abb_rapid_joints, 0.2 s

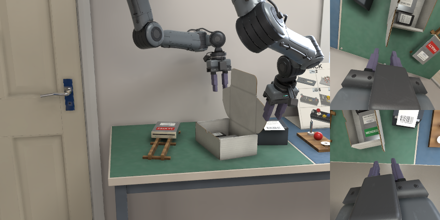R joints -16 39 -11 102 -60 -27 10, 303 -248 181, 14 43 -89, 95 -31 0, 36. L joints 5 -9 9 83 -50 -91 -65, 429 146 190, -5 -16 -99, -95 30 0, 36. Torso joints 774. Base. Camera -772 -1145 584, 55 79 -27, 81 -58 -2
T_ROB_R: MoveAbsJ [-16.0,39.4,-10.7,101.5,-59.5,-27.5,10.0], vmax, fine, tool0;
T_ROB_R: g_MoveTo 35.6;
T_ROB_L: MoveAbsJ [5.4,-9.1,9.3,82.6,-50.1,-91.5,-65.2], vmax, fine, tool0;
T_ROB_L: g_MoveTo 35.8;
Set_torso [774.4];
Set_base [0.0,0.0,0.0];

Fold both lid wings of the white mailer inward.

T_ROB_R: MoveAbsJ [-15.8,39.1,-11.0,101.6,-59.5,-27.8,10.1], vmax, fine, tool0;
T_ROB_L: MoveAbsJ [5.2,-9.1,9.0,82.9,-50.1,-91.4,-65.0], vmax, fine, tool0;
